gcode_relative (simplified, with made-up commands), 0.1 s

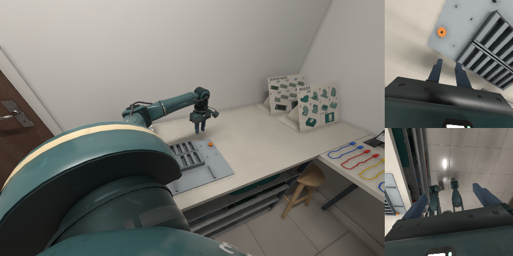R 398 -124 313, 0 0 -100, 0 -100 0, 110. L 455 512 104, 0 0 -100, -100 -6 0, 32. Base. Head 54 36. Camera 81 71 539, 48 65 -59, 81 -59 0

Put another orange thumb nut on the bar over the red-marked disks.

T2 G91 G1 X10.1 Y-14.4 Z-13.7 A0.0 B0.1 C0.5 S31.1
